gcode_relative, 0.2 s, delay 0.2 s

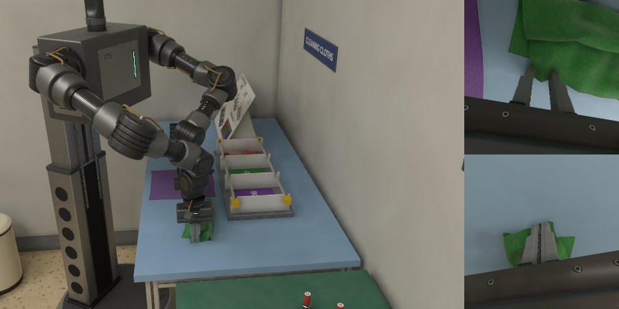R 494 -173 814, 0 0 -100, -86 -51 0, 2. L 380 -12 814, 1 0 -100, 51 -86 1, 23. Base. Camera 1083 -1252 1662, -36 84 -41, 92 40 1

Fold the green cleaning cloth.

T1 G91 G1 X0.0 Y0.0 Z0.0 A0.0 B0.0 C0.0 S4.2
T2 G91 G1 X0.6 Y-0.3 Z0.0 A0.0 B0.0 C0.0 S7.1
